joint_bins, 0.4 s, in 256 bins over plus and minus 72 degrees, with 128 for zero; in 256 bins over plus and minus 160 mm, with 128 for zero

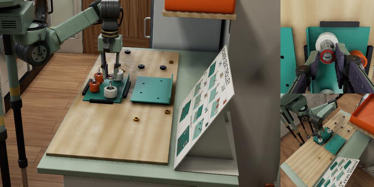R joints -42 107 64 123 61 102 10, 546 -141 120, 0 0 -100, -99 13 0, 25. Torso joints 619. Base. Camera 617 -1782 796, 2 91 -42, 100 -2 2

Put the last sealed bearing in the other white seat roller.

127 125 133 132 132 125 127 32 128 128 128 128
